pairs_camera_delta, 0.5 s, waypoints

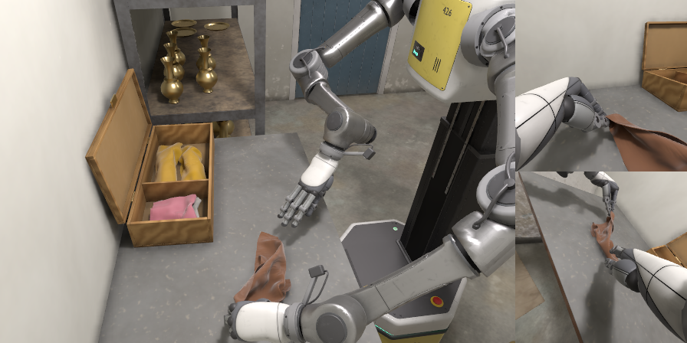R 162 96 992, 7 75 66, -74 48 -47, 39, tips 30 105 101, 29 155 105, 5 166 110, -19 156 105. L -45 287 750, -37 29 88, 93 7 37, 0, tips 17 -44 135, 18 -57 136, 7 -48 68, -11 -47 60. Base. Camera 742, 0 -79 -61

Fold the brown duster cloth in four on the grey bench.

R: position x=-6 y=+1 z=+3 rotation rx=+0.0 ry=+5.0 rz=+4.1 grip=+1 thumb thumb_x=+0 thumb_y=+0 thumb_z=+0 index index_x=+0 index_y=+0 index_z=+0 middle middle_x=+0 middle_y=+0 middle_z=+0 ring ring_x=+0 ring_y=+0 ring_z=+1 | L: position x=-4 y=+5 z=+7 rotation rx=-1.8 ry=+1.3 rz=-0.6 thumb thumb_x=+4 thumb_y=-30 thumb_z=-13 index index_x=+5 index_y=+28 index_z=-13 middle middle_x=+0 middle_y=+0 middle_z=+0 ring ring_x=+0 ring_y=+0 ring_z=+0 | base forward=+0 left=+0 turn_left=+0.0
